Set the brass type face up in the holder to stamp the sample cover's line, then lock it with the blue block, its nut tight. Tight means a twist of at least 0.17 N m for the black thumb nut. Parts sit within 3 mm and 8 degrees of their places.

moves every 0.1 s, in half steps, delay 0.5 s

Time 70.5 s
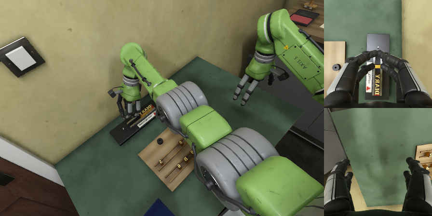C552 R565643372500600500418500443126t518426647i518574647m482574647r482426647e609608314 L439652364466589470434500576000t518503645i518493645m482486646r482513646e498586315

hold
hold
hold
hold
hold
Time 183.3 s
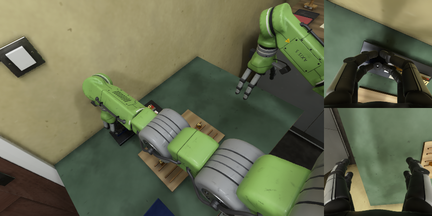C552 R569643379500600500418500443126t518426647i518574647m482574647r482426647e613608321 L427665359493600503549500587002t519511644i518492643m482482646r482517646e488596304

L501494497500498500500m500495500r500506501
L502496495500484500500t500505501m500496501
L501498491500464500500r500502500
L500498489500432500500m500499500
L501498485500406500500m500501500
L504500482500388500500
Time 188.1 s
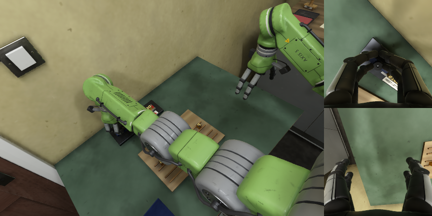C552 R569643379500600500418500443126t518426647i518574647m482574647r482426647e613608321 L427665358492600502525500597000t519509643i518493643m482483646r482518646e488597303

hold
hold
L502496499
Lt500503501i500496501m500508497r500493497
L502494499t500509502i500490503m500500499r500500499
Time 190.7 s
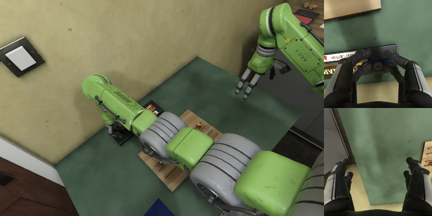C552 R569643379500600500418500443126t518426647i518574647m482574647r482426647e613608321 L434665353504600494415500447029t519523647i518478647m482477647r482523647e487599304

hold
L501498497502500499500t500497500i500503500m500503500r500497500
L501498496502502499500t500495500i500505500m500505500r500495500
L500498494500516500500t500495500i500505500m500505500r500495500
L502498493500536500500t500496500i500505500m500505500r500495500
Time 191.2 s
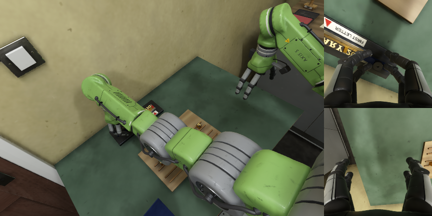C552 R569643379500600500418500443126t518426647i518574647m482574647r482426647e613608321 L435665355507600497464500407029t519523647i518478647m482477647r482523647e487600304

L498498490500568500500t500498499i500504499m500504499r500496499
L493498488501594502500t500496498i500507497m500508497r500492497
L490500489501610502500t500493497i500510495m500512495r500488495
L488498490501618502500i500509496m500513495r500488495
L487498494500620500500i500505498
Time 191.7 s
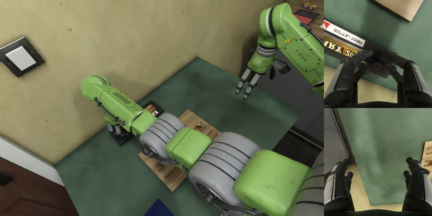C552 R569643379500600500418500443126t518426647i518574647m482574647r482426647e613608321 L435665354507600497457500410019t519517647i518482647m482480647r482518647e487600304

L486498497501620502500
L487496500501622502500
L489496504499622503500t500501500i500499500m500511496r500489496
L490496508499620503500i500499501r500489496
L491496510501620502500m500510496r500489496
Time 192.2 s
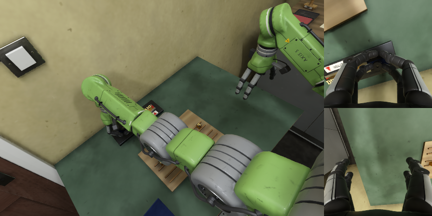C552 R569643379500600500418500443126t518426647i518574647m482574647r482426647e613608321 L432665352502600493402500479001t519510644i518493642m482482646r482517646e487599304

L494496513503620501500m500511496r500488496
L498496513501620502500t500499500i500501500
L500496513501616502500i500501499
L505496513500608500500m500511496
L505496509500584500500
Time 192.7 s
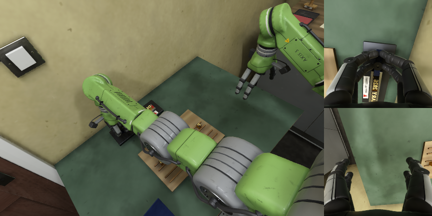C552 R569643379500600500418500443126t518426647i518574647m482574647r482426647e613608321 L428665353495600494428500570001t519510643i518493642m482483646r482518646e488598304

L506498504500554500500t500501500i500499500m500510496r500488495
L504498501502526499500i500499501m500509497r500489496
Li500499501
L503496497500502500500i500501500m500511496r500488496
Lt500499500
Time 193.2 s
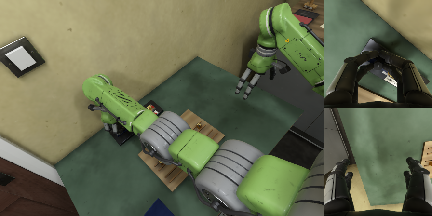C552 R569643379500600500418500443126t518426647i518574647m482574647r482426647e613608321 L427665358493600503533500595000t519510643i518494642m482483646r482518646e488598303

hold
hold
Lt500503501i500496501m500507497r500492497
Lt500509502i500489503m500500499r500499499
L501494497t500512503i500484504m500495501r500504500
L501494497500496500500m500494501r500505500
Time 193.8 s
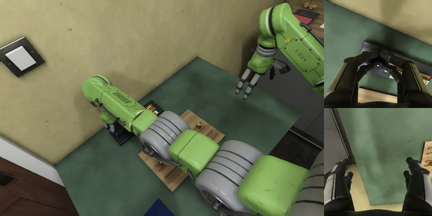C552 R569643379500600500418500443126t518426647i518574647m482574647r482426647e613608321 L427665359493600504549499587001t519511644i518493643m482483646r482518646e488597303

L501494497500484500500t500505501
L502496493500464500500
L500498489500434500500m500499500
L501500485500406500500
L503498484500388500500r500499500
L506496483500382500500
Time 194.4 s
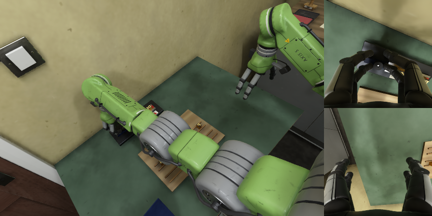C552 R569643379500600500418500443126t518426647i518574647m482574647r482426647e613608321 L427665358493600504549499587022t519520646i518482646m482480646r482521646e488597303

L511498483499380498500
L512498485499380498500
L514498486500380500500
L516498490498380501500
L519498493499380498500
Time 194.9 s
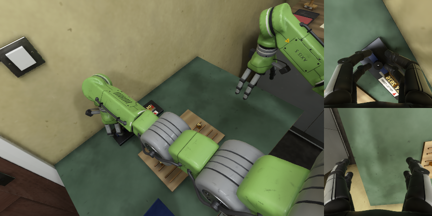C552 R569643379500600500418500443126t518426647i518574647m482574647r482426647e613608321 L427664356492600500484499599029t519523647i518478646m482477647r482523646e488598303

L520496497499380498500
L520498501499380498500
L518498504500380500500
L517500506500384500500
L514500508500392500500
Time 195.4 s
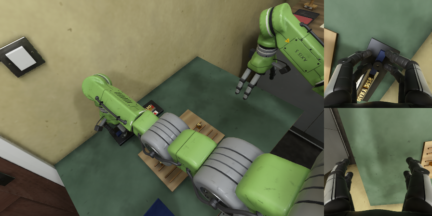C552 R569643379500600500418500443126t518426647i518574647m482574647r482426647e613608321 L430665352497600493405499531029t519523647i518478646m482477647r482523646e488599303

L509500507501418497500
L506500504501446497500
L504498501500472500500
L504498499
hold
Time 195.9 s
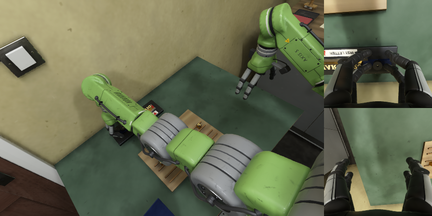C552 R569643379500600500418500443126t518426647i518574647m482574647r482426647e613608321 L434665353505600495428500431029t519523647i518478646m482477647r482523646e487600304

hold
L502498499t500495500i500505500m500505500r500496500
L500498500500504500500
L501498497500516500500t500495500i500505500m500505500r500496500
L501498496500536500500t500497500i500504500m500504500r500496500
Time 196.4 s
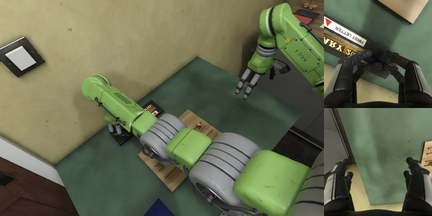C552 R569643379500600500418500443126t518426647i518574647m482574647r482426647e613608321 L435665355507600498465500406029t519523647i518478646m482477647r482522646e487601303

L497498491500568500500t500498499i500503499m500503499r500498499
L493498488500596500500t500496498i500507497m500508497r500493497
L490498489500612500500t500493497i500511495m500513495r500488495
L488498491501618502500r500488496
L487498494501620502500i500505498
L484498497501620502500
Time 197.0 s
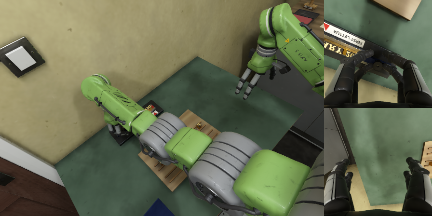C552 R569643379500600500418500443126t518426647i518574647m482574647r482426647e613608321 L435665355507600497453500412018t519517647i518483647m482482647r482519646e487600304

L485496501501620502500
L487496505501620502500
L488498509501622502500
L490496512501622502500i500500501m500512496
L494496513501620502500m500511496r500490497
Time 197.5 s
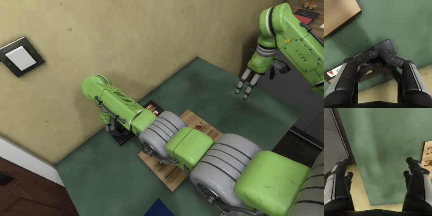C552 R569643379500600500418500443126t518426647i518574647m482574647r482426647e613608322 L432665352501600493401501490000t519510643i518494642m482483646r482518646e487599304

L497498514501620502500
L501496515500616500500t500501500i500499500m500511496r500491497
L503496514500608500500t500506503i500490504m500502500r500498501
L503498509501582502500
L504498505503554501500i500493503m500503500r500497500
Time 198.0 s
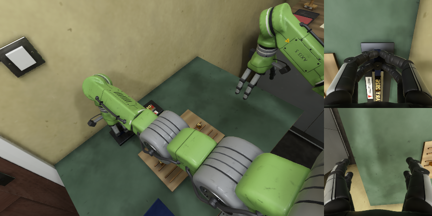C552 R569643379500600500418500443126t518426647i518574647m482574647r482426647e613608321 L428665354494600495437500578000t519510643i518494642m482483646r482517646e488598304

L504500501502526499500m500505500
L504500499m500506499r500495499
Lm500506499
L504500499500500500500m500507498r500494499
Lt500503500i500496500m500504498r500496498
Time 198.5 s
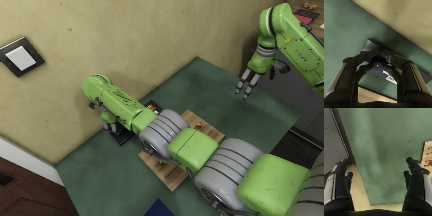C552 R569643379500600500418500443126t518426647i518574647m482574647r482426647e613608322 L427665358493600502534500594008t519513645i518489645m482481647r482518647e488597303

Lt500508500i500492500m500499498r500501498
L501498497t500507500m500498498r500502498
L501496497r500503499
L501494497500498500500m500498499
L502496495500484500500m500498500r500502500
L500496494500464500500m500498501
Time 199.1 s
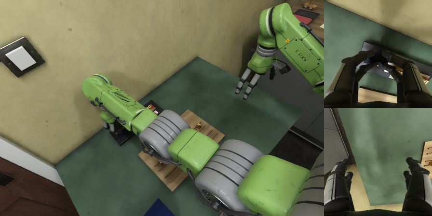C552 R569643379500600500418500443126t518426647i518574647m482574647r482426647e613608322 L427665359493600504549500587016t519516646i518484647m482481648r482519648e488597303

L500498489500434500500r500501501
L499496485500406500500
L502498482500388500500
L506498483500382500500
L511498483498380501500
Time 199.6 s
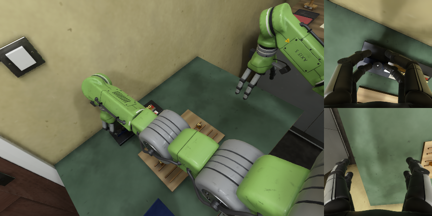C552 R569643379500600500418500443126t518426647i518574647m482574647r482426647e613608321 L427664359493600504548500588030t519523646i518477647m482479645r482522646e488597303

L512498485498380501500
L515498488500380500500
L517498489499380498500
L519498493499380498500
L518496498500380500500
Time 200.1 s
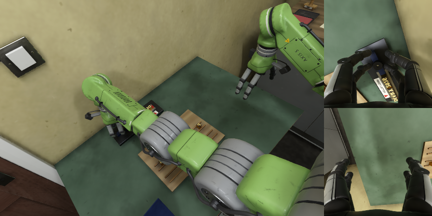C552 R569643379500600500418500443126t518426647i518574647m482574647r482426647e613608321 L427664355493600498464499593030t519523646i518477647m482477646r482523647e488598303

L519498499500380500500
L518498504500380500500
L517498506499384498500
L514500508499392498500
L509500507500416500500
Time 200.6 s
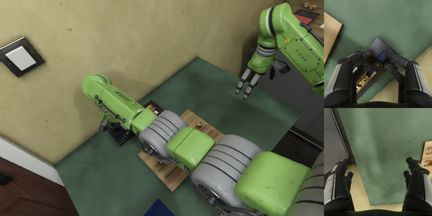C552 R569643379500600500418500443126t518426647i518574647m482574647r482426647e613608321 L430664352499600492401500511030t519523646i518477647m482477646r482523647e487598304

L506500504500446500500
L504500501500474500500
hold
hold
Lt500498500i500503500m500502500r500497500
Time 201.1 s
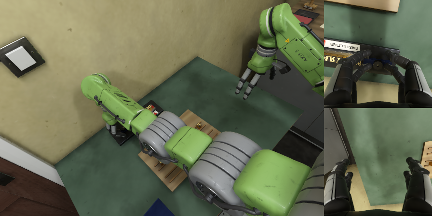C552 R569643379500600500418500443126t518426647i518574647m482574647r482426647e613608321 L435665354507600495441500419030t519523646i518477647m482477646r482523647e487599304

L504498499502504499500t500496500i500505500m500505500r500495500
L503498497502516499500t500496500i500505500r500495500
L500498494500536500500t500496500i500505500m500505500r500495500
L497500491501566502500t500499500i500502499m500502499r500497499
L494500489501594502500t500497499i500506498m500507498r500493498
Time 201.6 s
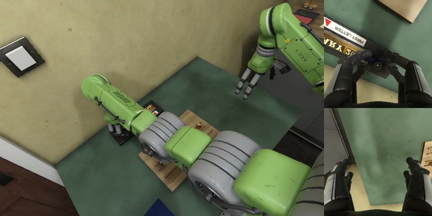C552 R569643379500600500418500443126t518426647i518574647m482574647r482426647e613608321 L435665355508600497464500407030t519523646i518477647m482477646r482522647e487599304

L491498488500612500500t500494498i500510496m500511496r500488496
L488498490500618500500t500493497i500510496m500513495r500487495
L485498495500620500500
L486498497501620502500i500503499
L485496501501622502500i500501500
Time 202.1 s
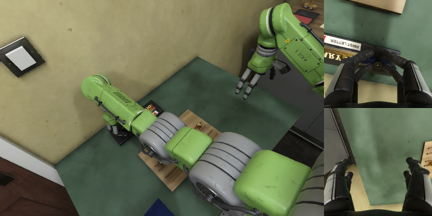C552 R569643379500600500418500443126t518426647i518574647m482574647r482426647e613608322 L434665354506600495434500425018t519518646i518483646m482481646r482518647e487600304

L487496505501622502500
L488496509501620502500
L491498510501620502500m500512496
L490498508501622502500
L493498509501620502500m500512496
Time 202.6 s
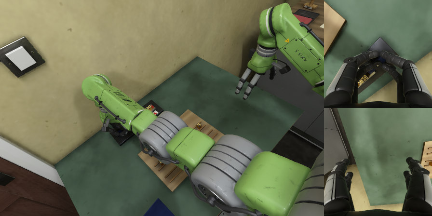C552 R569643379500600500418500443126t518426647i518574647m482574647r482426647e613608321 L430665352499600493403500522001t519511643i518494642m482483646r482517646e487598304

L495498510501616502500
L496496512501608504500
L495496510501584504500
L492496507501556502500
L491496505503528501500
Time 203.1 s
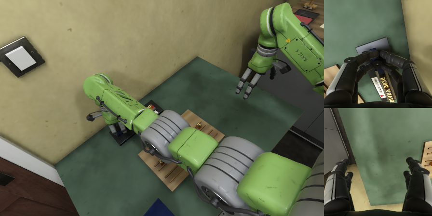C552 R569643379500600500418500443126t518426647i518574647m482574647r482426647e613608321 L428665356493600498475500597001t519511643i518494642m482483646r482516646e488598304

L492496503503510501500
hold
hold
Lt500501500
L492494503t500503501i500496501m500506498r500494498
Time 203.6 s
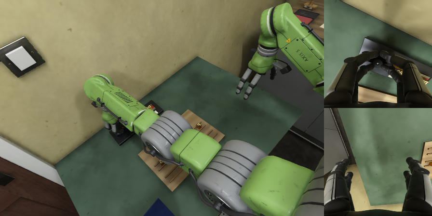C552 R569643379500600500418500443126t518426647i518574647m482574647r482426647e613608322 L429665358493600503545500589001t519511643i518494642m482484645r482515645e488597303

Lt500508502i500489503m500499500r500502500
L494492500501496502500t500511503i500484504m500494501r500507501
L495494498501484502500m500494501r500507501
L498496494500464500500m500495501r500506501
L500498489500434500500m500498501r500503501
L501496485501408502500r500501500
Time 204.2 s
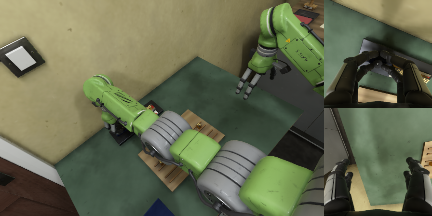C552 R569643379500600500418500443126t518426647i518574647m482574647r482426647e613608322 L428665358494600504549500587004t519513644i518492643m482483646r482516645e488597303

L504496482501394502500r500499500
L506496483499388503500m500500499
L510498486499386503500
L510498488499386503500
L515500488498388501500
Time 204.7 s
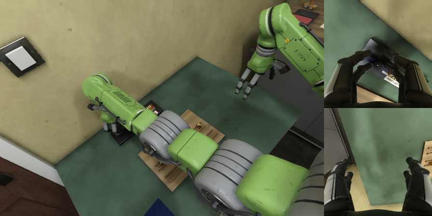C552 R569643379500600500418500443126t518426647i518574647m482574647r482426647e613608322 L427665357492600502516500599029t519523646i518478646m482477647r482524647e488597303

L514500491498396501500
L512500493498422501500
L509498495497450499500
L507498495497474499500
hold
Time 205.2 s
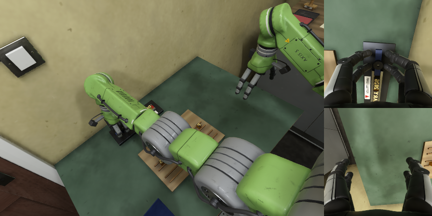C552 R569643379500600500418500443126t518426647i518574647m482574647r482426647e613608322 L428664353493599493425499566029t519523646i518478646m482477646r482523647e489599304

hold
L502498499
hold
hold
L503498497t500498500i500502500m500502500r500497500
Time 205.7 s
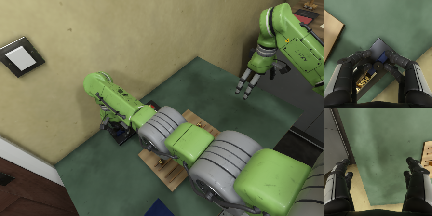C552 R569643379500600500418500443126t518426647i518574647m482574647r482426647e613608321 L430665352498599488402500520029t519523646i518478646m482477646r482523647e487596306

L502498495501500502500t500495500i500504500m500504500r500495500
Li500504500r500495500
Lt500496500i500504500m500504500r500495500
Lt500496500i500504500m500504500r500499499
Lt500496500i500504500m500504500r500500499
Lt500496500i500504500m500499500
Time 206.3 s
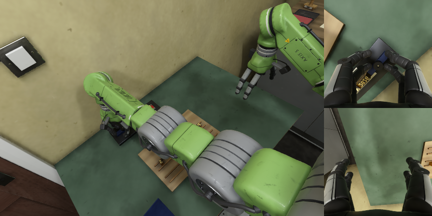C552 R569643379500600500418500443126t518426647i518574647m482574647r482426647e613608321 L430665353498599488402500519029t519523646i518478646m482477646r482523647e487596306

Lt500496500i500504500
L503498497t500496500i500504500
L503498497500502500500t500496500i500504500r500499500
L501498497500508500500t500496500i500504500r500500501
L501498497500516500500t500496500i500504500r500499500
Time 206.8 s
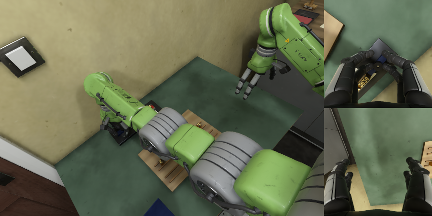C552 R569643379500600500418500443126t518426647i518574647m482574647r482426647e613608321 L430665352497599488402499519016t519516646i518483646m482482646r482519647e487597305

L500496500500528500500t500496500i500505500r500499500
L498496501500540500500t500497500i500505500r500500499
L496498501501548502500t500498499i500504498m500504499r500494498
L496498501501552502500t500490494i500515492m500516494r500482493
L499498503500550500500t500481489i500527483m500528487r500470486
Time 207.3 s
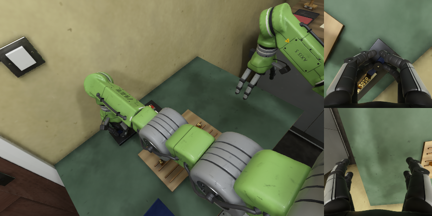C552 R569643379500600500418500443126t518426647i518574647m482574647r482426647e613608321 L430665352497599488402500522003t519509646i518490646m482481646r482520647e487597305

L499498503500546500500t500476484i500534476m500535480r500462479
L501496504500536500500t500477485i500533477m500533481
L505496502500524500500
L504496501500512500500
hold
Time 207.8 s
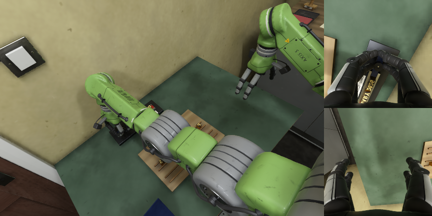C552 R569643379500600500418500443126t518426647i518574647m482574647r482426647e613608321 L428665353493599490416499555000t519505646i518494646m482483646r482519646e489599304

hold
hold
L504496501502508499500
L504496501502516499500
L503496501500526500500
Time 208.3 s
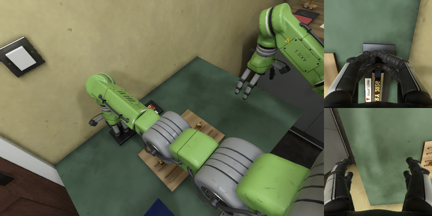C552 R569643379500600500418500443126t518426647i518574647m482574647r482426647e613608321 L427665353490599492434500575000t519504645i518494645m482485645r482518646e489599304

L503496503500532500500
L503496503500530500500
L503496501500522500500
hold
hold
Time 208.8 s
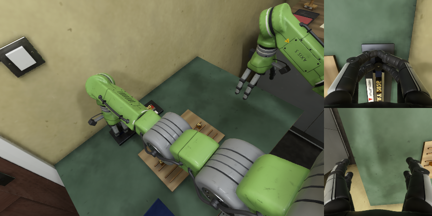C552 R569643379500600500418500443126t518426647i518574647m482574647r482426647e613608321 L427665354490599493439499579000t519504645i518494645m482485645r482518646e489600304

hold
Lt500478486
Lt500485491i500525484m500526487r500469485
Lt500502498i500505495m500509496r500487495
Lt500517501i500485501m500494501r500503500
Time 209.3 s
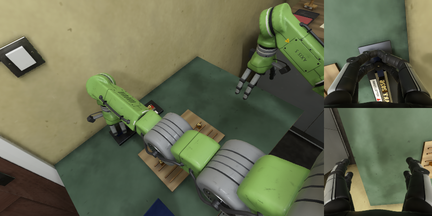C552 R569643379500600500418500443126t518426647i518574647m482574647r482426647e613608321 L427665354489599495456499590000t519504645i518494645m482485645r482518646e490600303

Lt500519502i500481502m500490502r500506501
Lm500490502r500507500
L503498497500502500500m500494501
Lm500498500r500502500
hold
Lr500499500
hold
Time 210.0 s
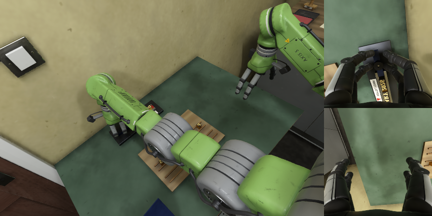C552 R569643379500600500418500443126t518426647i518574647m482574647r482426647e613608321 L427665354489599495456499590024t519521646i518481646m482479646r482522647e490600303

hold
L502494499t500498500i500501500m500502500r500498500
L502492499500498500500t500494498i500507498m500507498r500493498
L503492497500486500500t500499500i500501500m500502500r500498500
L504494494500470500500
L507496491500444500500r500502501
L509498490500420500500
L512500491500408500500
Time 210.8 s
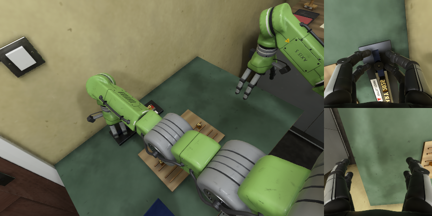C552 R569643379500600500418500443126t518426647i518574647m482574647r482426647e613608321 L427665354489599495457500590032t519524647i518476647m482475647r482524647e490600303

L512500493500410500500
L512500493500430500500
L509500495500456500500
L505498496500478500500
hold
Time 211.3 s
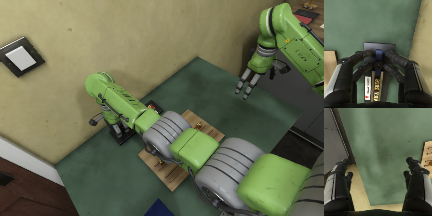C552 R569643379500600500418500443126t518426647i518574647m482574647r482426647e613608321 L428664353492599492426500567029t519523647i518478646m482478647r482523647e489599304

hold
hold
hold
hold
hold
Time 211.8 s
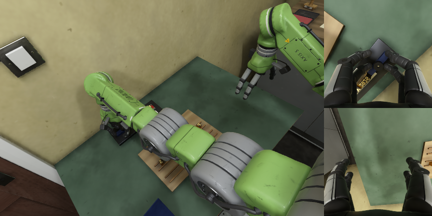C552 R569643379500600500418500443126t518426647i518574647m482574647r482426647e613608321 L430664352497599488402499519029t519523647i518478646m482478647r482523647e487597305

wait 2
L502500499t500494500i500505500m500505500r500495500
L503502501499500498500
Lt500494500i500505500m500505500r500495500
L502498499t500494500i500505500m500505500r500499500
Lt500494500i500505500m500501500
Lt500494500i500505500
Lt500494500i500505500
Lt500494500i500505500
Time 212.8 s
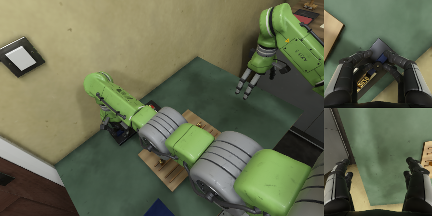C552 R569643379500600500418500443126t518426647i518574647m482574647r482426647e613608321 L430665352498599488402500519021t519518647i518481646m482481647r482520647e487596306

Lt500495500i500505500
Li500505500
L501498497500506500500i500505500
L501498497500516500500t500495498i500506498m500507498r500493498
L499498498500530500500t500486493i500517490m500520492r500480492
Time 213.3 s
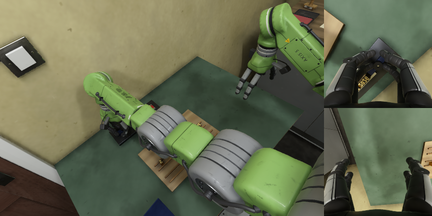C552 R569643379500600500418500443126t518426647i518574647m482574647r482426647e613608321 L430665353498599488402500519005t519509647i518488647m482482647r482519647e487596306

L498498501501542502500t500477486i500530480m500533483r500468483
L496498501501548502500t500473481i500537473m500539476r500460476
L496496501500550500500m500539476
L497496503500550500500
L497496503500548500500
